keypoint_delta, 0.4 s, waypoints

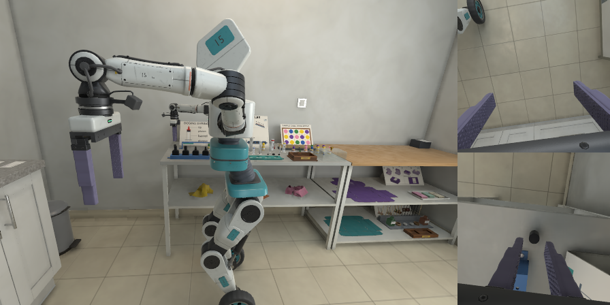R -427 395 1705, 0 100 -1, -6 1 100, 36. L -282 224 462, 0 100 0, 9 0 -100, 128. Base. Camera 469, 1 28 96, 100 -4 0

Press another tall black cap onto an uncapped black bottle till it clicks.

R500520500500500500500500500 L499499499 B500500500
